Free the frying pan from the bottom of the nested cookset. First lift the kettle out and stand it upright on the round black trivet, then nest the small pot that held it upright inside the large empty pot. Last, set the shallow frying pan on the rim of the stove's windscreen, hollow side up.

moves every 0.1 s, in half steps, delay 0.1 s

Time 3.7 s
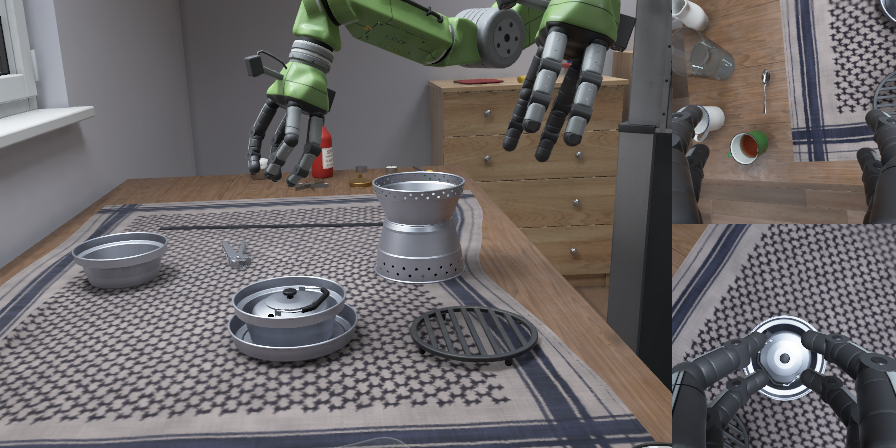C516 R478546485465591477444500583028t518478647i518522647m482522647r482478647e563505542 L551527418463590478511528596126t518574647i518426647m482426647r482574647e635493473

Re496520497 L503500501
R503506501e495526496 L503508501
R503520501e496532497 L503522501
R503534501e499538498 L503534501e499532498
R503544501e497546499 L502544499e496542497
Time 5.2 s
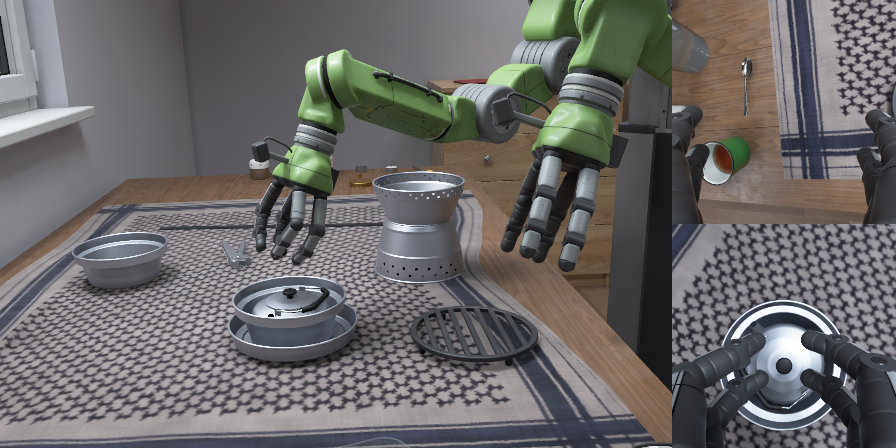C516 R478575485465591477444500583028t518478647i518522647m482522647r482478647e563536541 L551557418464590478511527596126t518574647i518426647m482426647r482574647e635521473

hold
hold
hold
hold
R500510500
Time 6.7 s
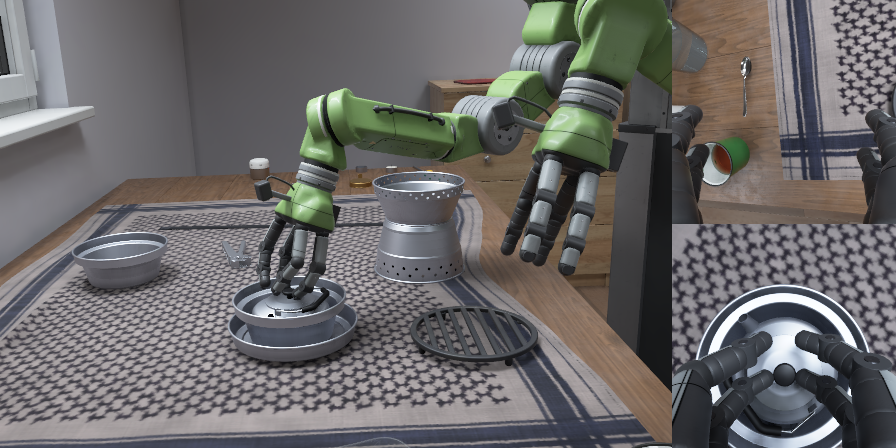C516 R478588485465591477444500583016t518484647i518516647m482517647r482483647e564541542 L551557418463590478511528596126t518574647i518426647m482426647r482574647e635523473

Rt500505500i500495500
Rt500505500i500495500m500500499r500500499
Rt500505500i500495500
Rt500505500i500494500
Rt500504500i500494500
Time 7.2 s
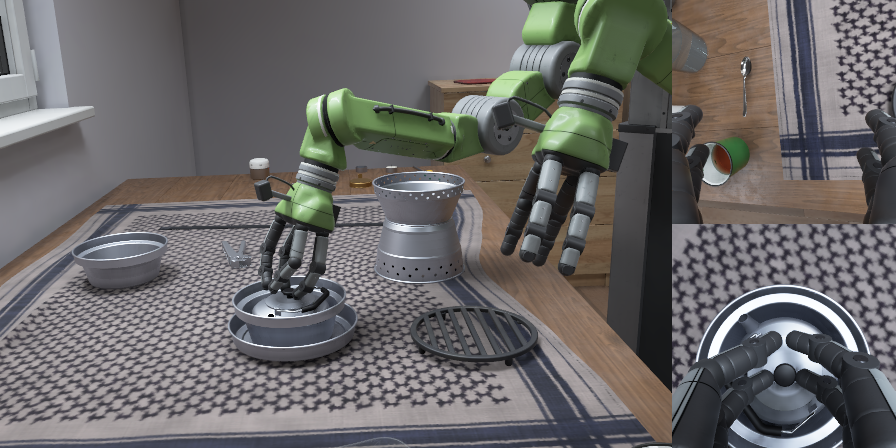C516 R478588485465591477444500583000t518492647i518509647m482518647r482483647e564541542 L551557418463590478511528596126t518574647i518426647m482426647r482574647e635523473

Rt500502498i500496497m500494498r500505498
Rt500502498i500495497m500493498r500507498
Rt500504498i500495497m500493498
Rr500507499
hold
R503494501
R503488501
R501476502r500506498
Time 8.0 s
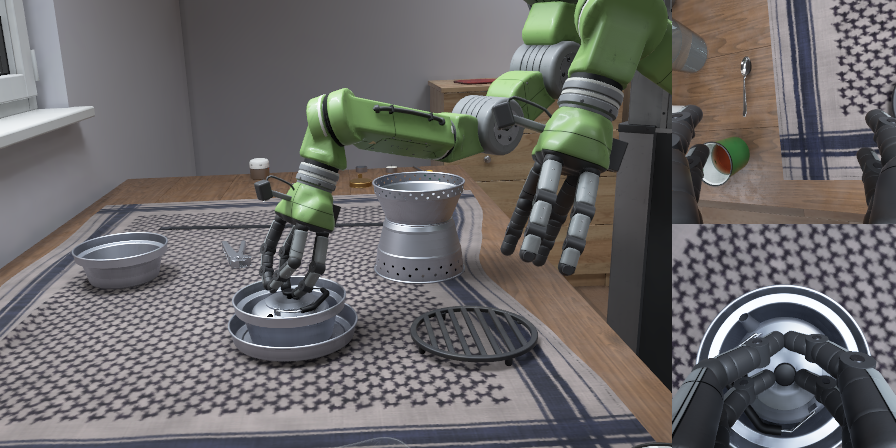C516 R478588485465591477444500583000t518494646i518507646m482516646r482484647e564541542 L551557418463590478511528596126t518574647i518426647m482426647r482574647e635523473

R501464502
R503448501t500503499
R504438500 L503498501
R513438499500498500500i500496498
R524446498500496500500t500502498
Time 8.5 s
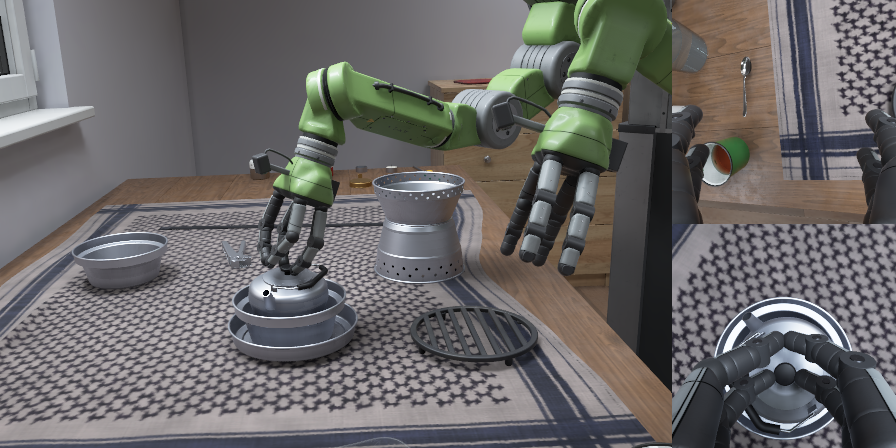C516 R478577485464590476444500583000t518494646i518507646m482516646r482484647e563538542 L551557418463590478511528596126t518574647i518426647m482426647r482574647e635523473

R543460494500492500500
R560472492500490500500t500502499
R576486489500488500500
R587494488499484498500
R592498487501482497500
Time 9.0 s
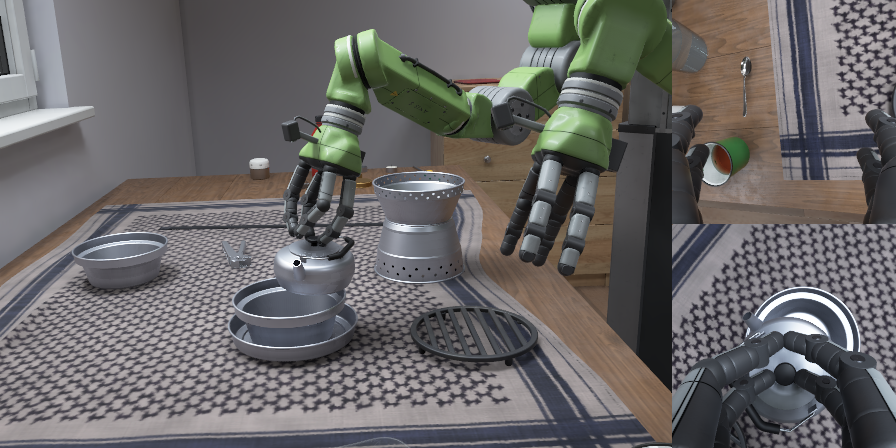C516 R491568483466590474438500579000t518494646i518507646m482516646r482484647e570538544 L551557418464590478511527596126t518574647i518426647m482426647r482574647e635523473

R592500487502482499500e545516518
R591504486500484500500e546518520
R589508487499484498500e542516522
R589514487501482497500e542514525
R587522488502482499500e540514526
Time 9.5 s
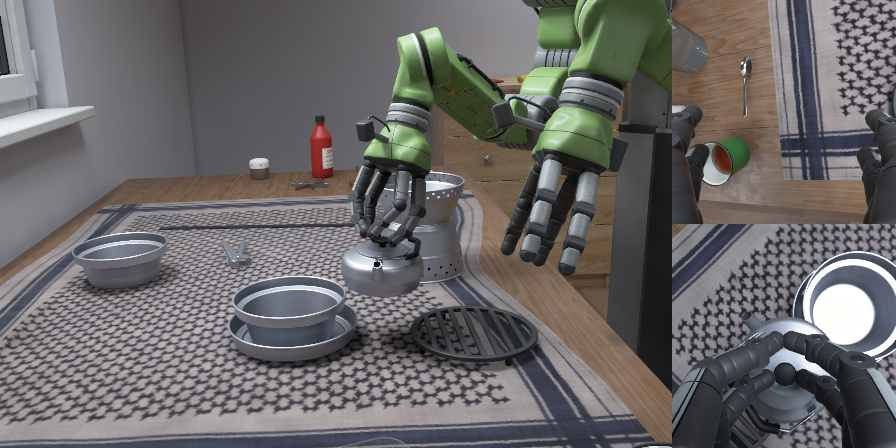C516 R516568479471590469427500568000t518494646i518507646m482516646r482484647e584542550 L551557418463590478511528596126t518574647i518426647m482426647r482574647e635523473

R587528488500484500500e538516527 Le499498498
R584530490499484498500
R575528490499484498500
R561526491499486498500
R545518495502490499500
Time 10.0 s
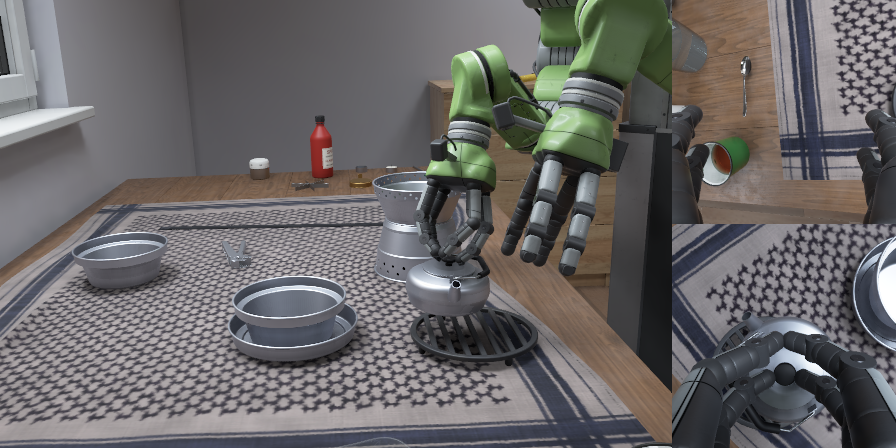C516 R538576476476590465417500556000t518494646i518507646m482516646r482484647e594546558 L551557418463590478511527596126t518574647i518426647m482426647r482574647e635523473

R530510497
R513504499499498498500
hold
hold
Ri500497499
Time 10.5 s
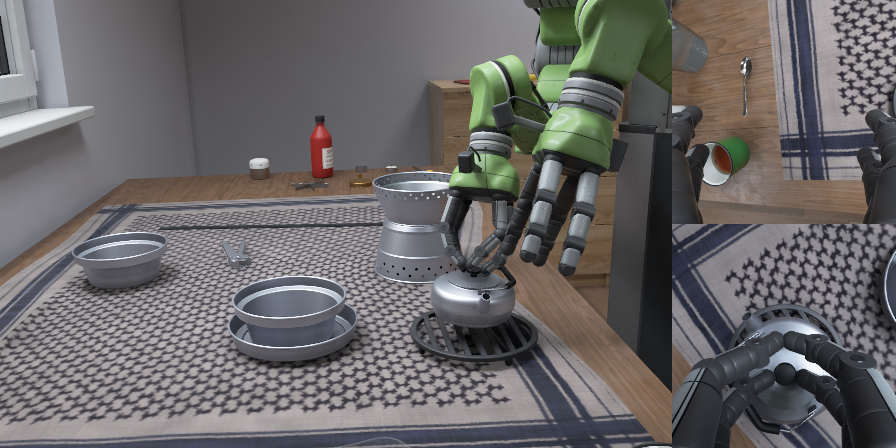C516 R545579475478591464414500552000t518494646i518507646m482516646r482484647e596547560 L551557418463590478511527596126t518574647i518426647m482426647r482574647e635523473

R503498501
hold
hold
hold
hold
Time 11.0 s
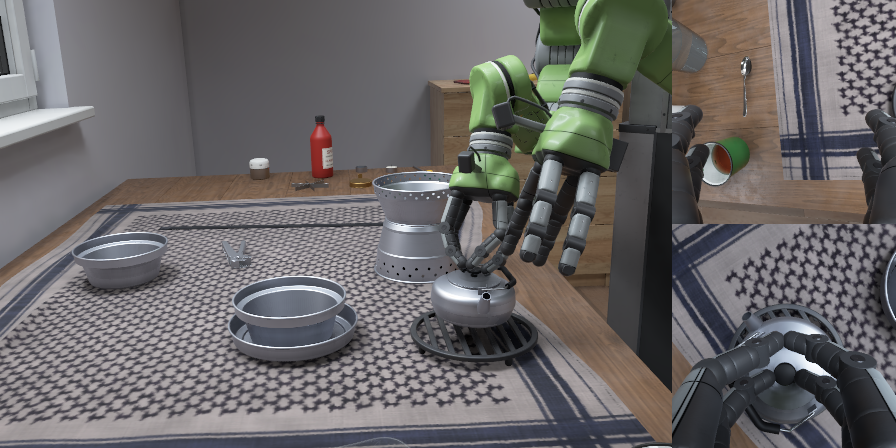C516 R545579475478591464414500552000t518494646i518507646m482516646r482484647e596547560 L551557418463590478511527596126t518574647i518426647m482426647r482574647e635523473

hold
R501508502
R501518502
R501524502
R501524502
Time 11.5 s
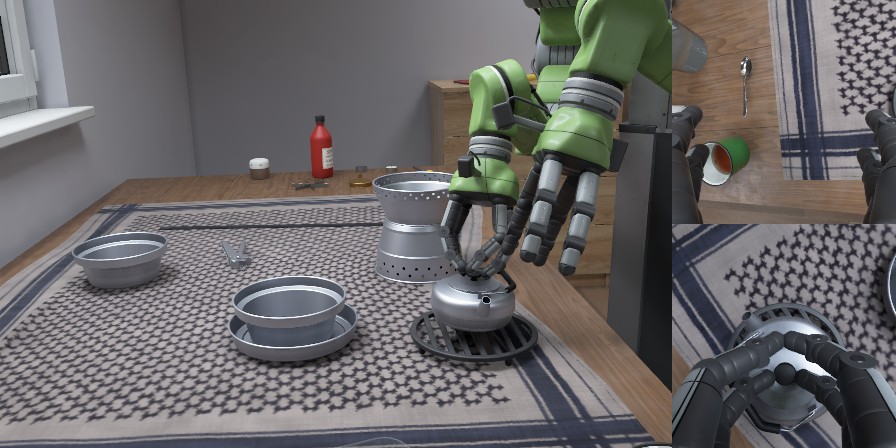C516 R545581475478591464414500552000t518494646i518507646m482516646r482484647e597547561 L551557418463590478511527596126t518574647i518426647m482426647r482574647e635523473

R503516501
R503508501t500502499
Rt500497499i500502499m500497499r500503498
Rt500488500i500511500m500503500r500497499
Rt500483501i500517501m500507500r500493500
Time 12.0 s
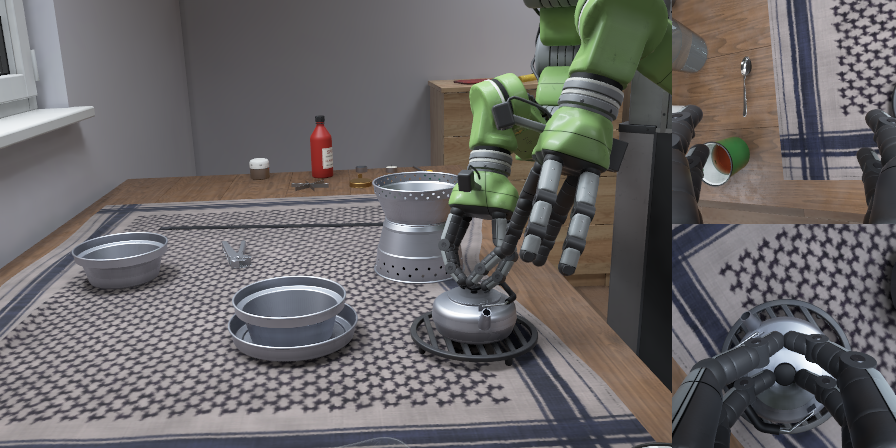C516 R545585475478591464414500552000t518493646i518507646m482516646r482484647e597548562 L551557418463590478511527596126t518574647i518426647m482426647r482574647e635523473

Rt500486501i500515501m500507500r500492500
Rm500505500r500494500
Rm500502500r500498500
Rt500501500i500501500
Rt500501500
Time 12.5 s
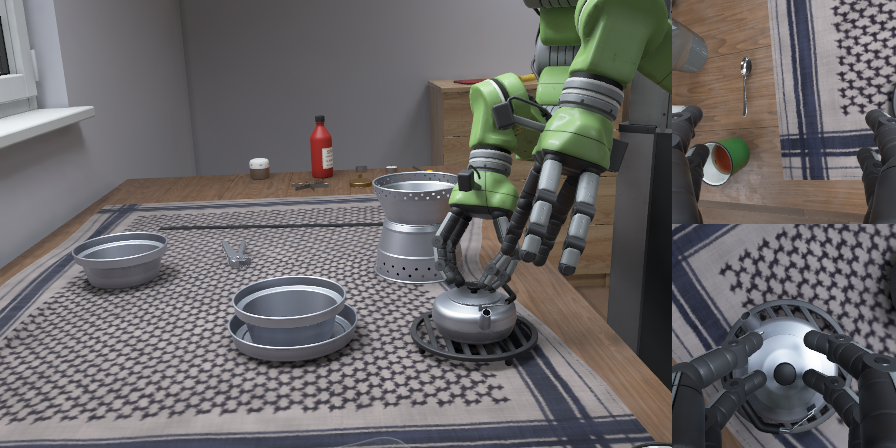C516 R545585475478591464414500552032t518477647i518524647m482524647r482477647e597548562 L551557418463590478511527596126t518574647i518426647m482426647r482574647e635523473

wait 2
R501490502
R497478502501498502500t500503500i500497500m500497500r500503500
R485470506505492504500t500505500i500495500m500495500r500505500
R470470512509484508500t500504500i500495500
R448478522515474514500t500504499i500495499m500495499r500505499
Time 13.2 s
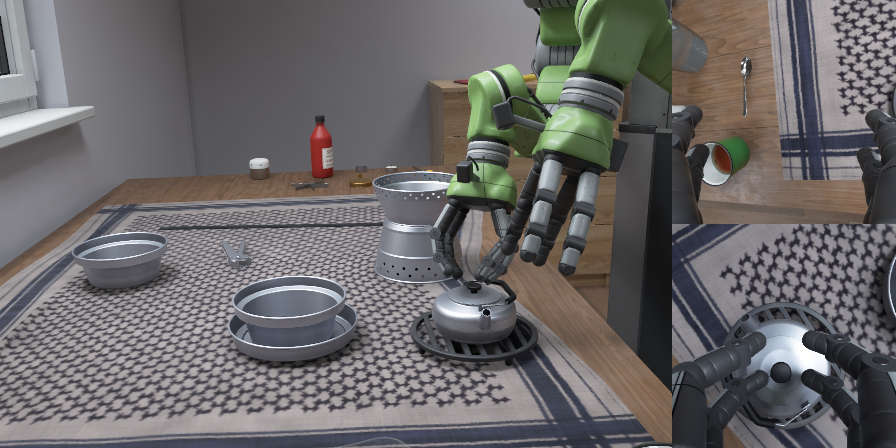C516 R544581475478591464413498549026t518480647i518522647m482521647r482479647e596547560 L551557418463590478511528596126t518574647i518426647m482426647r482574647e635523473

R429488529521466518500t500501500i500498500m500499500r500501500
R414498535527460519500
R407506539531456522500
R404510538531454522500t500499500
R406510537530454520500
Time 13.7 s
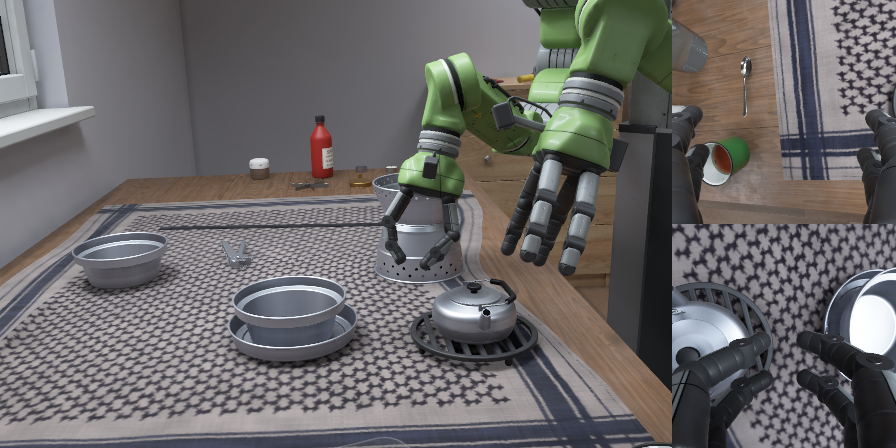C516 R523579483473593476404476515020t518482647i518518647m482518646r482482646e588546553 L551557418463590478511528596126t518574647i518426647m482426647r482574647e635523473

R417510535529458518500
R430508530524464514500
R450506521519474510500
R468504513513484507500
R485500506505492504500
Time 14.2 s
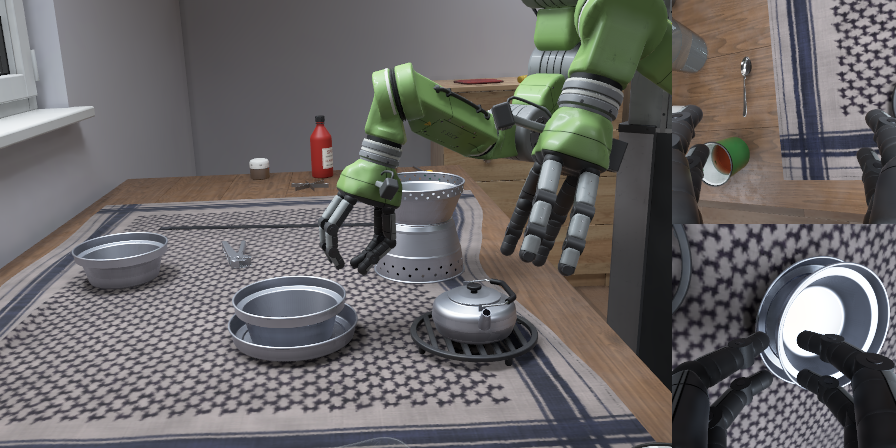C516 R502582492467594487410465474021t518481646i518518647m482519646r482482646e579546548 L551557418463590478511528596126t518574647i518426647m482426647r482574647e635523473

hold
hold
hold
R503506501
R503516501
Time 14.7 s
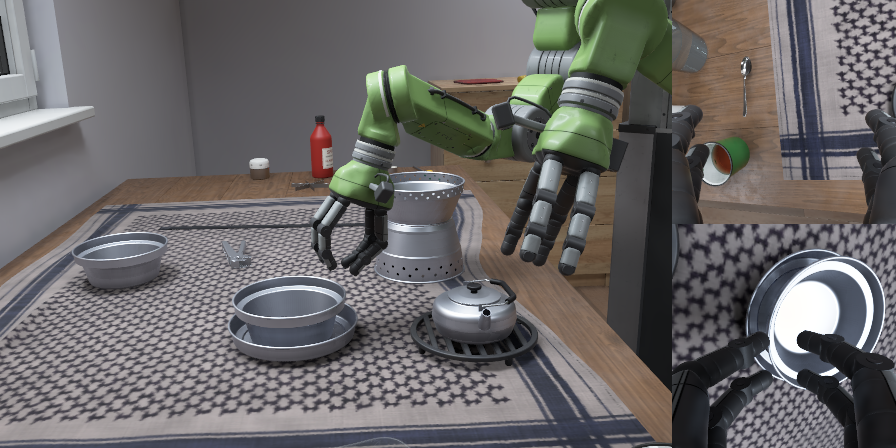C516 R499582493466593488412464470021t518481646i518518647m482519646r482482646e578546548 L551557418463590478511528596126t518574647i518426647m482426647r482574647e635523473

R503526501
R503532501
R503532501
R503528501t500502500i500497500m500498500r500502500
R501520502t500505500i500495500m500495500r500505500
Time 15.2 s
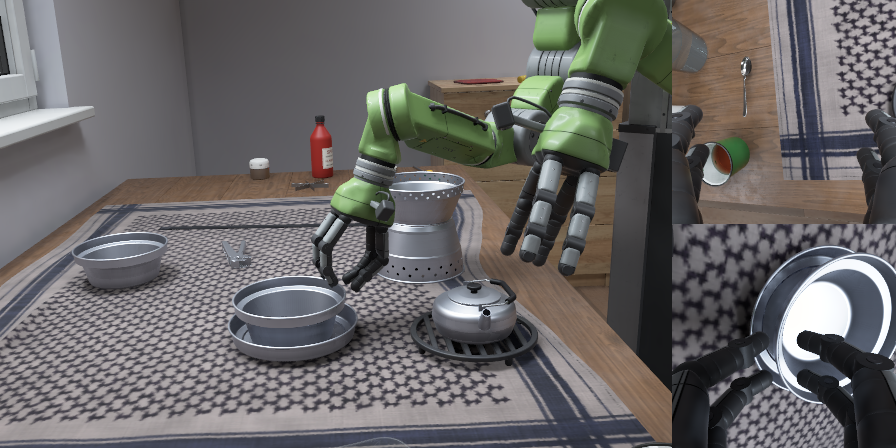C516 R500590493466593488412464470021t518481646i518518647m482519646r482482646e579548548 L551557418463590478511528596126t518574647i518426647m482426647r482574647e635523473

R501510502i500495500
Rt500502500i500499500m500498500r500502500
Rt500505498i500491497m500492497r500508497
Rt500502500i500498500m500498500r500502500
Rt500504501i500496501m500496501r500504501
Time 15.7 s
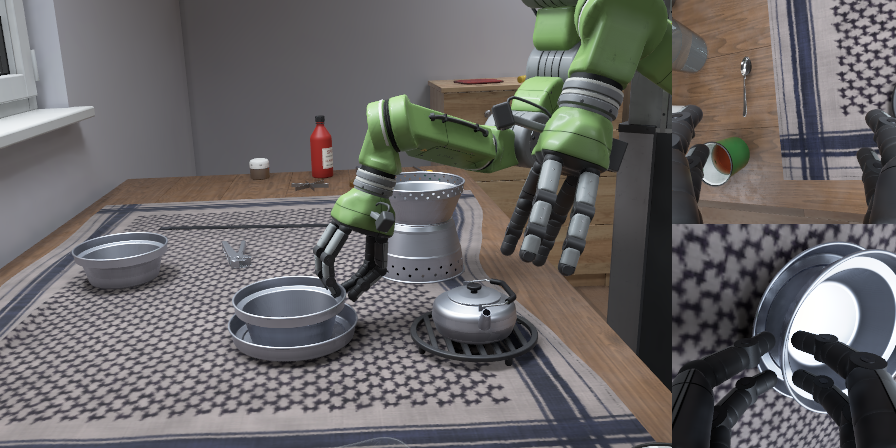C516 R500593493466593488412464470010t518487646i518513646m482513646r482487646e579549549 L551557418463590478511528596126t518574647i518426647m482426647r482574647e635523473

Ri500498501
Rt500504500i500496500m500496500r500504500
Rt500506500i500495500m500494500r500506500
Rt500502499i500497499m500497499r500503499
Rt500511494i500483491m500483491r500516491
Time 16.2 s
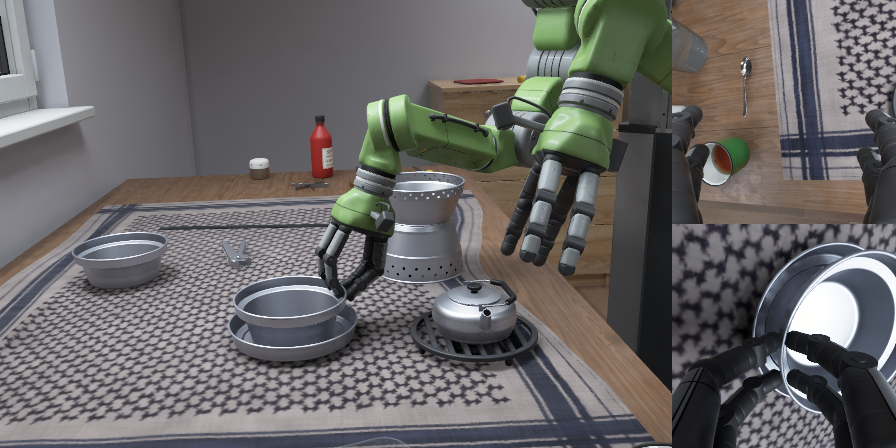C516 R500593493466593488412464470001t518491647i518508647m482509647r482492647e579549549 L551557418463590478511528596126t518574647i518426647m482426647r482574647e635523473

Rt500520488i500470481m500470481r500529482
Rt500525484i500465475m500465475r500535475
Rt500524486r500534477
Rt500523486i500466476m500466477r500533477
hold
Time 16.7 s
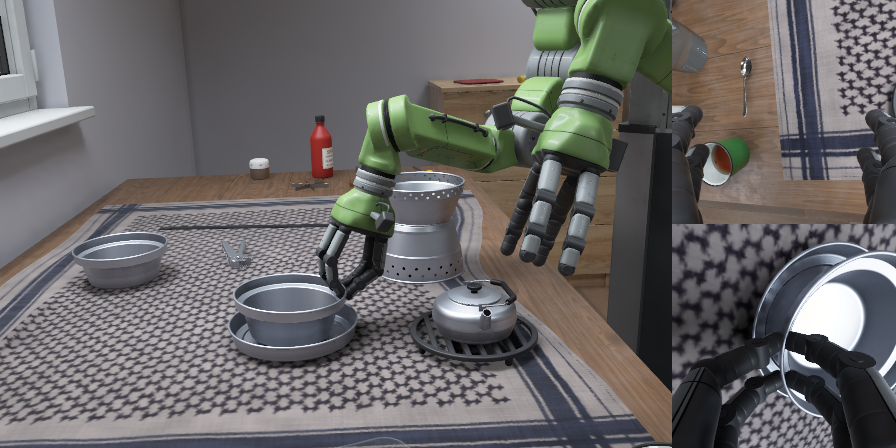C516 R500593493466593488411464470000t519494645i518506646m482507645r482494645e579549549 L551557418463590478511527596126t518574647i518426647m482426647r482574647e635523473

hold
R502494499
R502488499
R501474502501500502500
R498458505
R488446511
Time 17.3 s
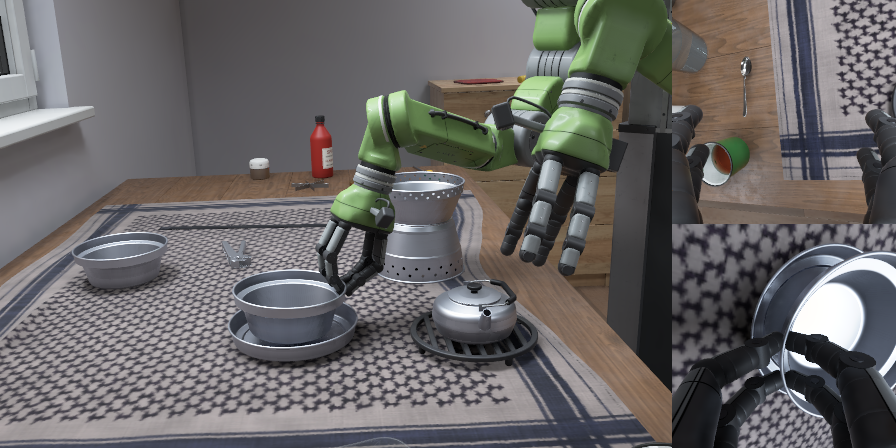C516 R499590493466593489412464470000t519494645i518506646m482507646r482494645e579548549 L551557418463590478511527596126t518574647i518426647m482426647r482574647e635523473

R476442523500504500500
R460444534500506500500
R446450547500506500500
R435456555499506503500
R430462560499508503500
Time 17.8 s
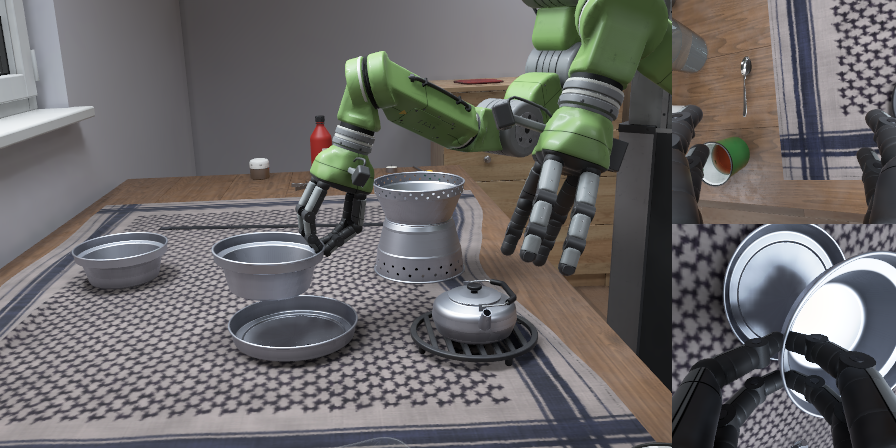C516 R490576500466593489411464473000t519494645i518506646m482507646r482494645e573542548 L551557418463590478511527596126t518574647i518426647m482426647r482574647e635523473

R429460561501508502500
R429460561501508502500
R429460561499508503500
R429462561499508503500
R429462561499508503500
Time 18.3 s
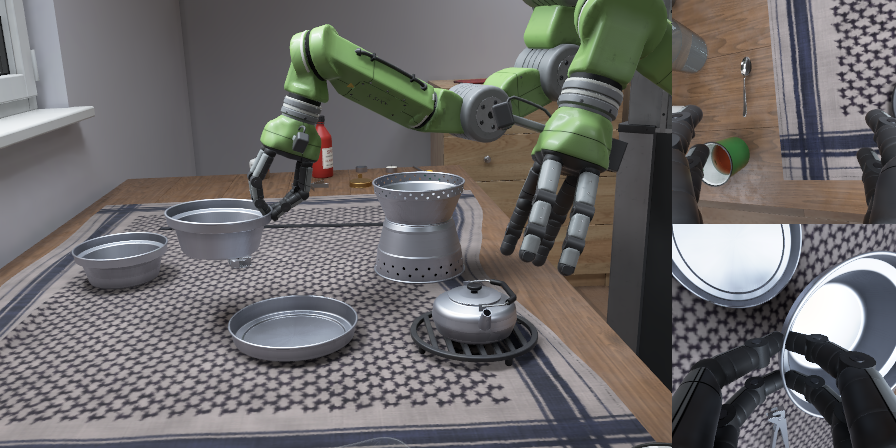C516 R470566516465593492409464479000t519494645i518506646m482506645r482494645e559535549 L551557418463590478511528596126t518574647i518426647m482426647r482574647e635523473

R429460561502508503500
R429460561502508503500
R430460560499508503500
R429460561499508503500
R430460560500508504500
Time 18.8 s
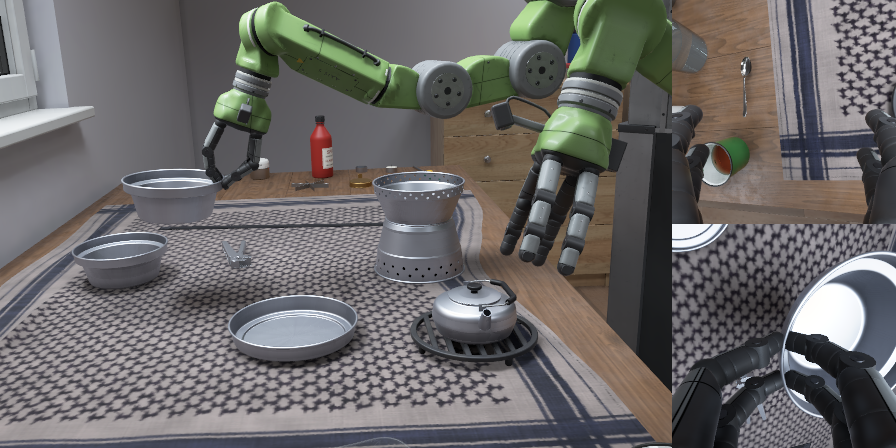C516 R449556533463593494408463486000t519494645i518506646m482506645r482494645e543524553 L551557418463590478511528596126t518574647i518426647m482426647r482574647e635523473

R430460560500508504500
R430460560499508503500
R430460560499508503500t500522487i500465475
R431460557500508504500
R437464551502506503500
